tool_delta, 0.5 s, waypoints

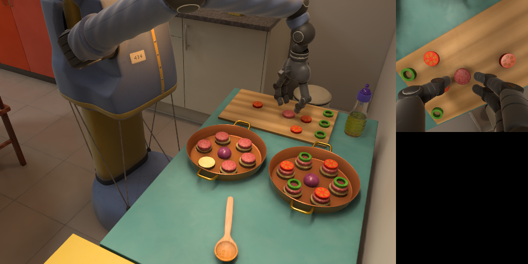R 337 661 1087, 0 100 0, -52 0 85, 48, tips 0 -36 177, 15 35 178, -15 34 178. Base. Camera 729, 0 59 81, 100 0 0

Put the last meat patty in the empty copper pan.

R501501509500500500505t500497500i500502500m500503500 B500500500
